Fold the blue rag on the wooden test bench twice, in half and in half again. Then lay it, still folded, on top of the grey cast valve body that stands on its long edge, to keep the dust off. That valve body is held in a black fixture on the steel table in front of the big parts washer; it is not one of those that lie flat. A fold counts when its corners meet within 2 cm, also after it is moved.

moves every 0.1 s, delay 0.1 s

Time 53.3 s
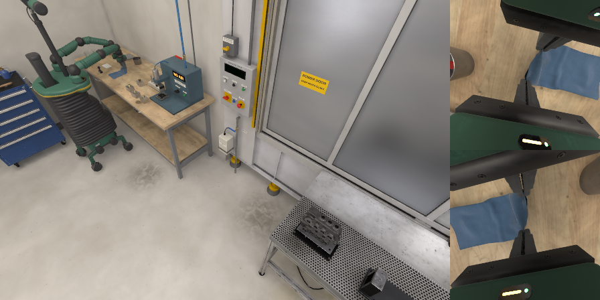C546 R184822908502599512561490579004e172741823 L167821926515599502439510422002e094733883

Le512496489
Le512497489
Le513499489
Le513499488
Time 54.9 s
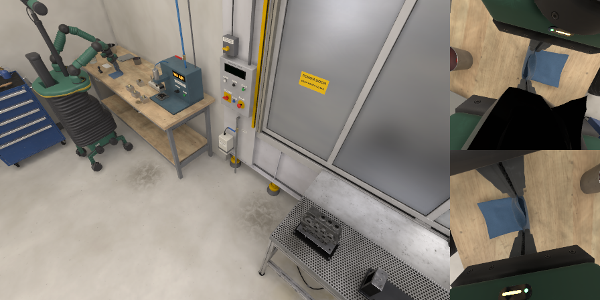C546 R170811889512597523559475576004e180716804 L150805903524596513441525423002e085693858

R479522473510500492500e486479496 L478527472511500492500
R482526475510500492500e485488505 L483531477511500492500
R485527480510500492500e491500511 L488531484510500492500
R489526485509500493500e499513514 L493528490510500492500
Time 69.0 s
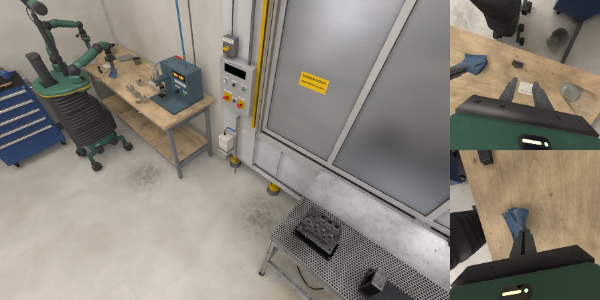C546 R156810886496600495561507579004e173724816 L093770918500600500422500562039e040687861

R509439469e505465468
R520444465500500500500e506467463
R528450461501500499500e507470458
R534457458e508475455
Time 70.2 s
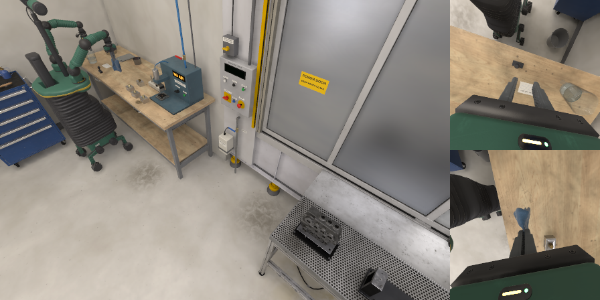C546 R194767840499600500562500579004e179694764 L093769918500600500422500562039e040687861

R503498496
hold
hold
hold
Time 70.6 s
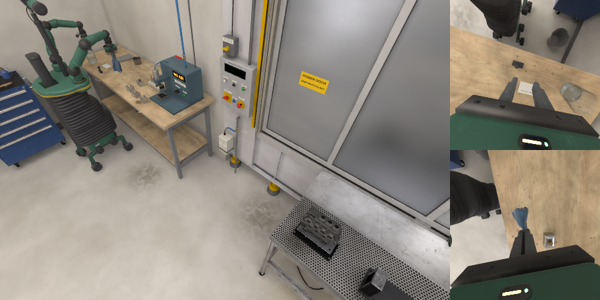C546 R196766839500600500562500579004e180695762 L093770918500600500422500562039e040687861

hold
hold
hold
hold
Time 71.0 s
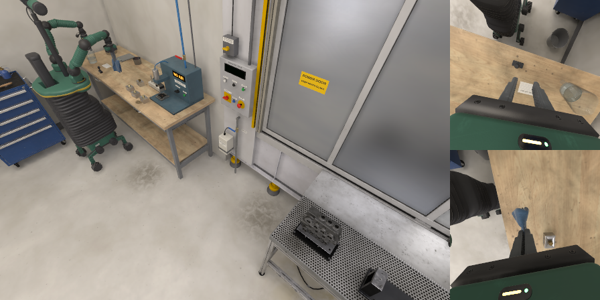C546 R196766839500600500562500579004e180695762 L093770918500600500422500562039e040687861

hold
hold
hold
hold
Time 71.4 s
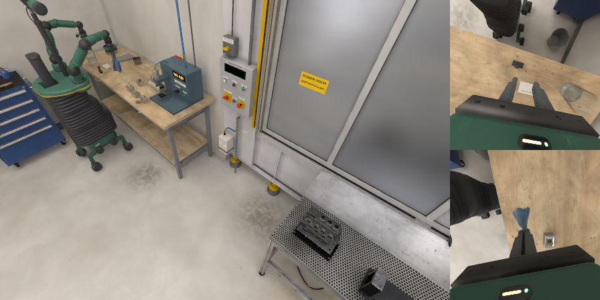C546 R196766839500600500562500579004e180695762 L093770918500600500422500562039e040687861

hold
hold
hold
hold
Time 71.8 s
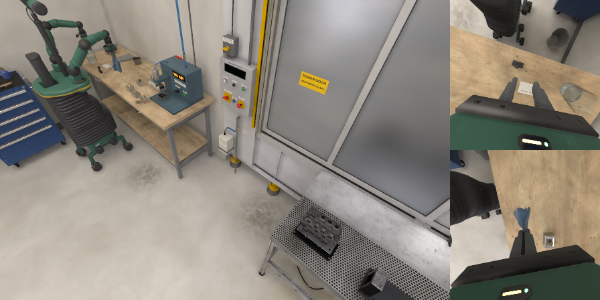C546 R196766839500600500562500579004e180695762 L093770918500600500422500562039e040687861

hold
hold
hold
hold
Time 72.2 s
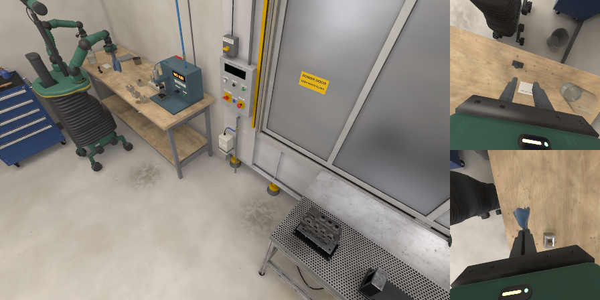C546 R196766839500600500562500579004e180695762 L093770918500600500422500562039e040687861

hold
hold
hold
hold
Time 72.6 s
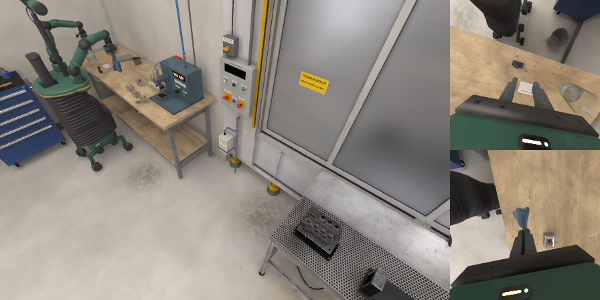C546 R196766839500600500562500579004e180695762 L093770918500600500422500562039e040687861

hold
hold
hold
hold
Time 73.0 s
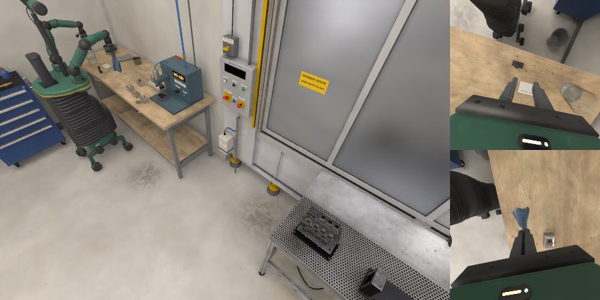C546 R196766839500600500562500579004e180695762 L093770918500600500422500562039e040687861

hold
hold
hold
B500499500
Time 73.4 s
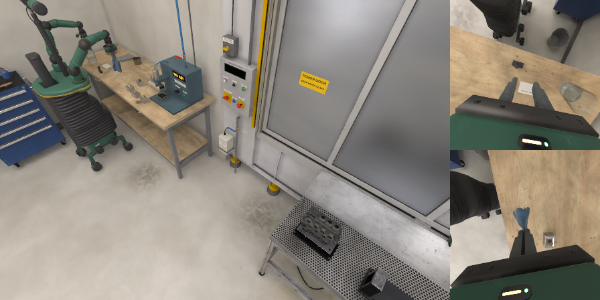C546 R196766839500600500562500579004e180695762 L093770918500600500422500562039e040687861

B499495500
B498490500
B497484500
B497479499
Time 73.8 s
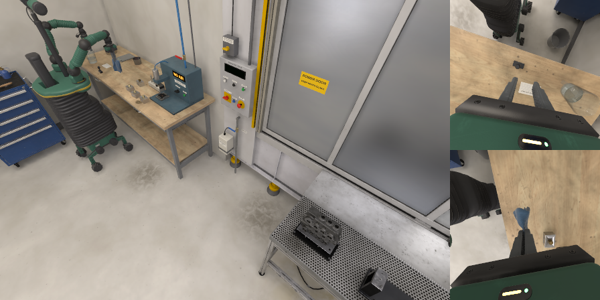C546 R197766837500600500562500579004e181695760 L094770916500600499422500562039e042687860

B496474499
B494470499
B493465499
B493461499
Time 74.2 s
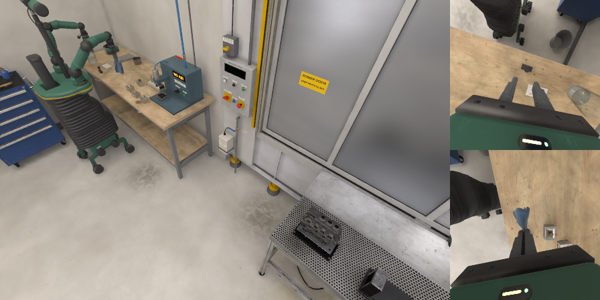C546 R206766827500600500562500578004e188695751 L103770907500600500422500562039e050686851

B493457499
B492453499
B491449499
B490445499
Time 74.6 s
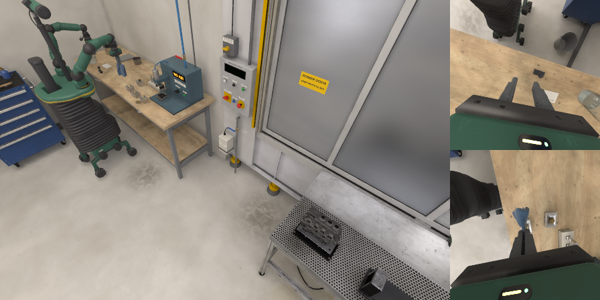C546 R219766812500600500562500578004e201695737 L116770892500600500422500563039e062687837

B490442498
B489439498
B489436498
B488434499
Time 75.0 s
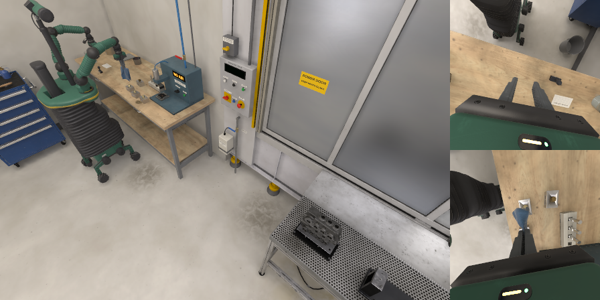C546 R237766791500600500563500578004e218695716 L135770871500600500422500563039e080687818

B488432499
B488431498
B487429498
B487428498
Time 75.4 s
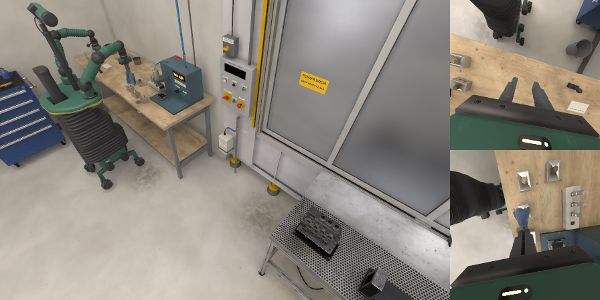C546 R257766767500600500563500577004e237695693 L155770848500600500423500563039e100687795

B487428498
B487428498
B487428498
B488428498
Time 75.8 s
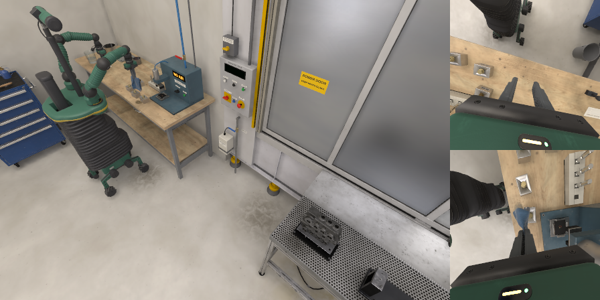C546 R278766741500600500564500577004e258695668 L177770823500600500423500564039e121687770

B488429498
B488431498
B488433498
B488435499
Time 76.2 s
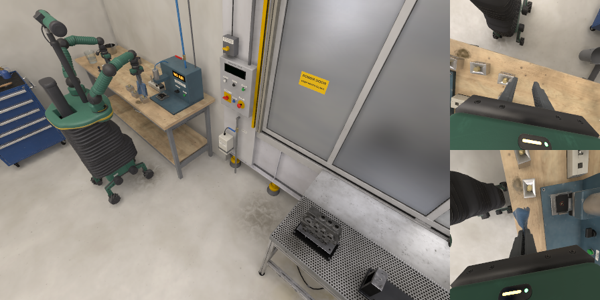C546 R299766716500600500564500577004e278695643 L199770798500600500423500564039e142687746

B489437499
B489439498
B490442498
B490446499
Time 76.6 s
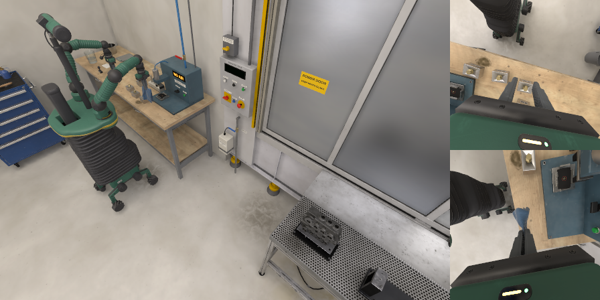C546 R317766694500600500564500576004e297695620 L217770776500600500424500565039e161687724

B491449499
B492453499
B493457499
B493462499
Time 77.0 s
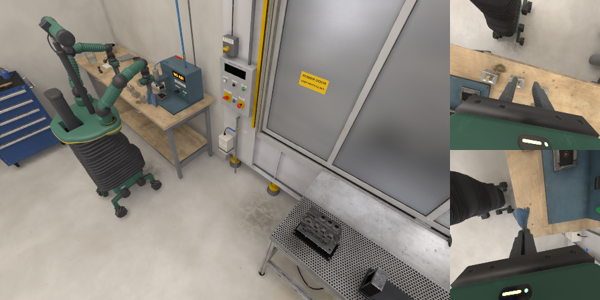C546 R332766676500600500565500576004e311695602 L232769759500600500424500565039e176687706

B494466499
B495470499
B495475499
B496480499
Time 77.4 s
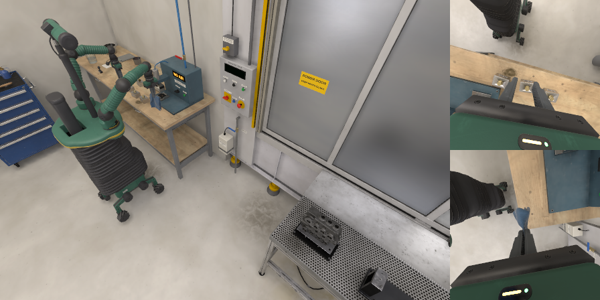C546 R341766664500600500565500576004e321695590 L242769747500600500424500565039e186687694

B497486500
B499491500
B499495500
hold
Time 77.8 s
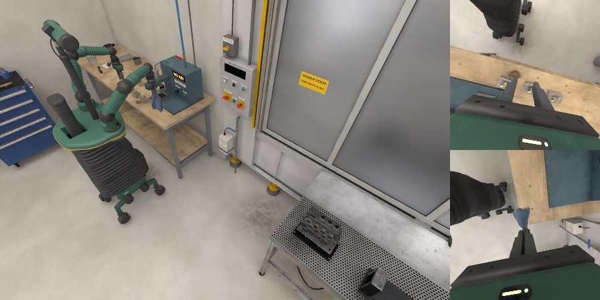C546 R345766659500600500565500576004e325695584 L245769743500600500424500565039e190687689

B500497500
B500493500
B499489500
B499485500
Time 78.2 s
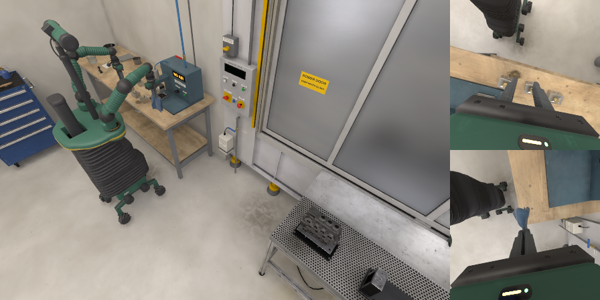C546 R345766659500600500565500576004e326695583 L246770742500600500424500565039e191687688

B499482499
B499479499
B499476500
B499473500
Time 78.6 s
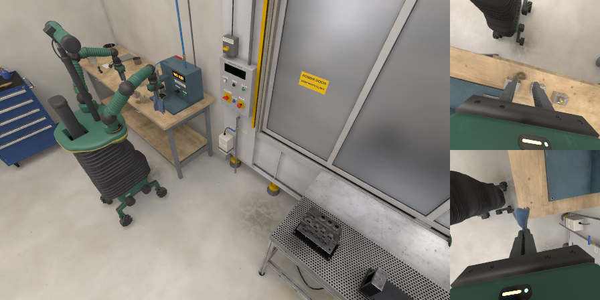C546 R352766652500600500565500576004e332695577 L253770736500600500424500565039e197687682

B498470500
B498467500
B498463499
B498460499
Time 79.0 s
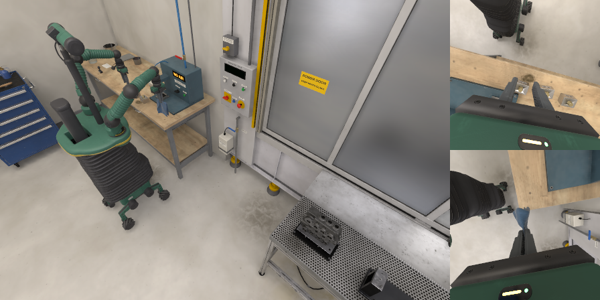C546 R362766643500600500565500576004e341695568 L262770726500600500424500565039e206687673

B498458499
B498455499
B497452500
B497449500
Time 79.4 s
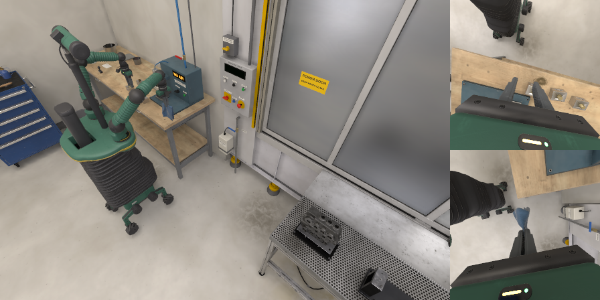C546 R376766629500600500565500576004e355695554 L277770713500600500425500566039e220687660

B497447499
B497445499
R501499498 B497443499
B497440499
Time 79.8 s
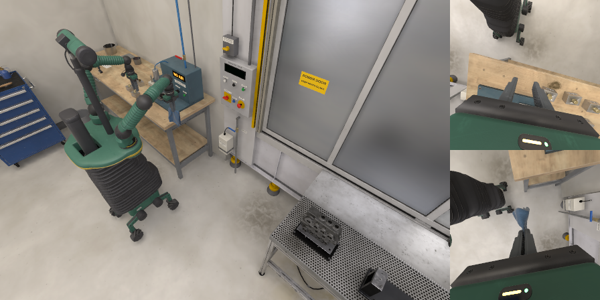C546 R393766612500600500566500576004e371695538 L294770696500600500425500566039e237687644

B496438499
B496436499
B497434499
B497433499
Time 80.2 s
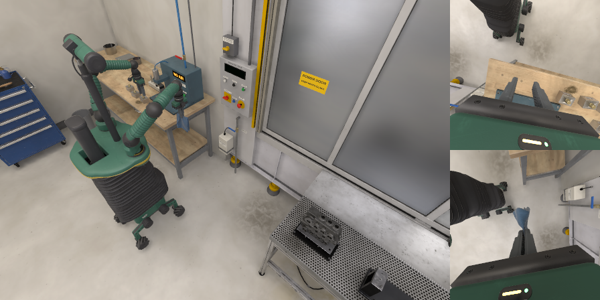C546 R413766592500600500566500575004e391695518 L314770676500600500425500566039e256687625

B496432499
B496430499
B496428499
B496428499
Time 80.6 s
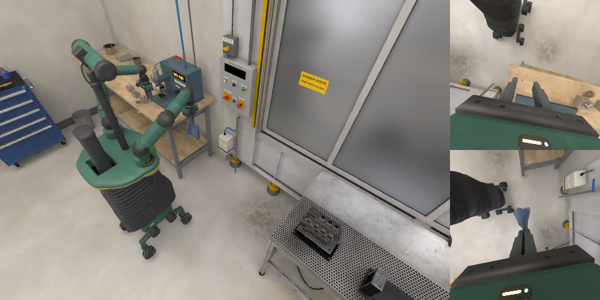C546 R435766570500600500566500575004e412695497 L336770655500600500425500566039e278687604

B496427499
B496426499
B496425499
B496425499
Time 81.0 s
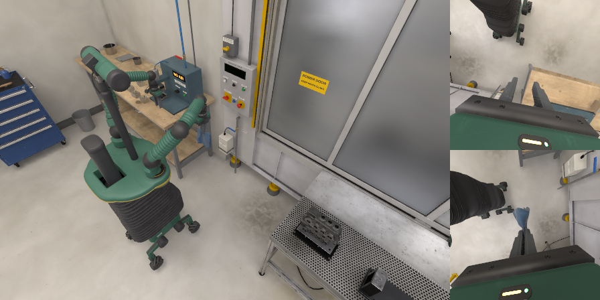C546 R458766547500600500566500575004e435695474 L360770632500600500425500567039e302687581

B496425499
B496425499
B496425499
B496425499
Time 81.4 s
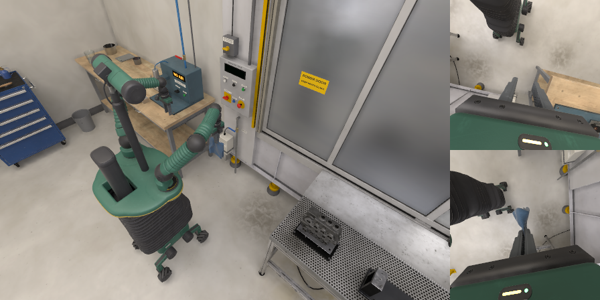C546 R482766523500600500566500575004e459695450 L384770608500600500426500567039e325687557

B496425499
B496425499
B496426499
B496427499
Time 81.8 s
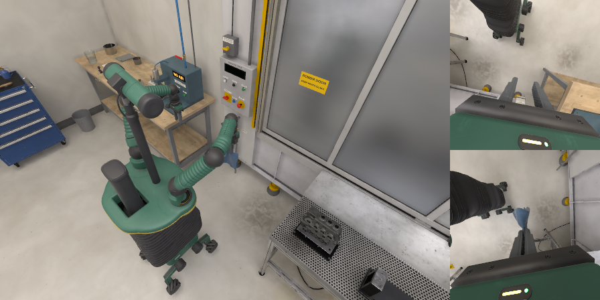C546 R506766499500600500567500575004e482695426 L408770584500600500426500567039e349687534

B496428499
B496429499
B496431499
B496432499
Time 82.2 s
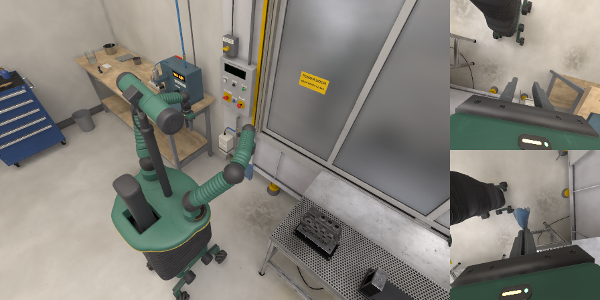C546 R528766475500600500567500574004e504695403 L431770561500600500426500567039e372687511

B496433499
B496435499
B497437499
B497439500
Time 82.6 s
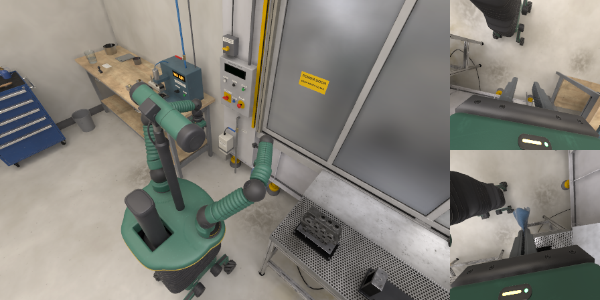C546 R549766454500600500567500574004e525695381 L451770540500600500426500567039e393687490

B497441500
B497443499
B497445499
B497447499
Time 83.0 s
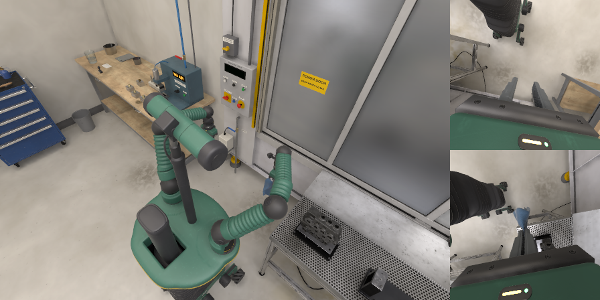C546 R567766435500600500567500574004e543695362 L470770521500600500426500568039e411687471

B497450499
B497453499
B497456500
B498458500
